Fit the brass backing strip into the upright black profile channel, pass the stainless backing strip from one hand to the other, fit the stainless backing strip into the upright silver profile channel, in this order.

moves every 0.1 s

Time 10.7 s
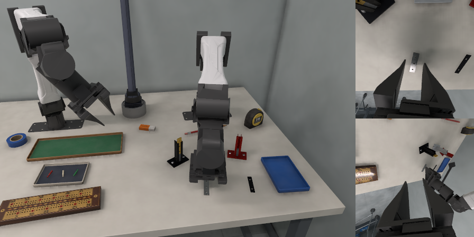C532 R458589396561579502562450561035 L521631387494600500600506501040

R513497501
R507498500500499498500
hold
hold
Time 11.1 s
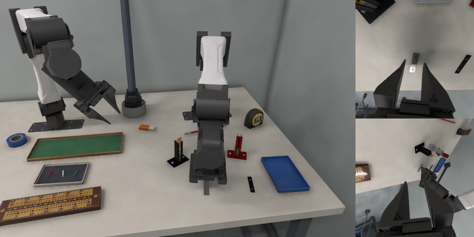C532 R461588396563577503559449562035 L521631387494600500600506501040

R502500499500500499500
hold
L500502499
L501506498500500500500
L502510497
L501513498
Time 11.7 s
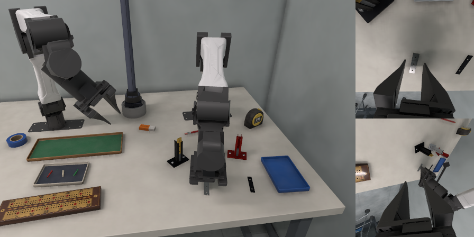C532 R461588396564577503559449562035 L522633386494600500600506501040

L500514499500500500500
L500512499
L501510499
hold
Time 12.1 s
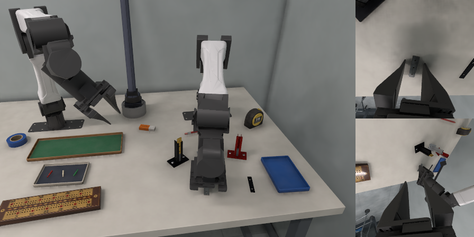C532 R461588396564577503559449562035 L522637386494600500600506501040

hold
hold
L500502500500500500460
hold
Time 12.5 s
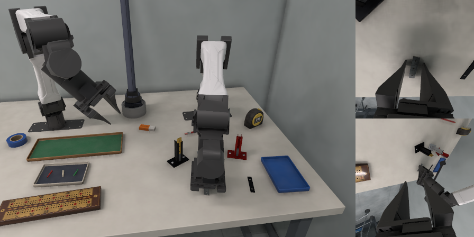C532 R461588396564577503559449562035 L521637386494600500600506501025

hold
hold
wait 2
R504499500500499499500 L500488500
R506498500499499499500 L497474501499500501500
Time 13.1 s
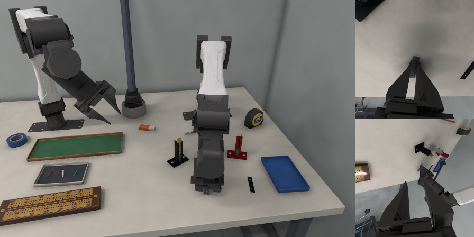C532 R461588396564577504559449563035 L521636386494600500600506501014

R509496501498498498500 L486460505494501505500
R511497501498497498500 L473456511488501511500
R512500501 L459461517482502516500
R512504500 L452470520479502519500
